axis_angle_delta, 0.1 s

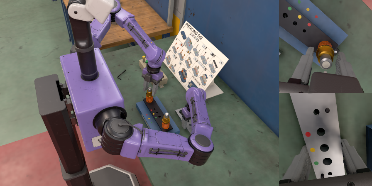R 501 -74 16, 0 0 -100, -100 0 0, 56. L 356 120 137, -16 -10 -98, -52 86 0, 44. Base. Camera -37 -735 1077, 26 65 -71, 93 -37 -1

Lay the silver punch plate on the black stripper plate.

right position: -1.2 0.8 5.6; rotation: -0.01 -0.03 1.00 15.5; gripper: 4.6
left position: 0.4 1.6 4.4; rotation: 0.06 -0.14 0.99 4.6
base: 0.0 0.0 0.0
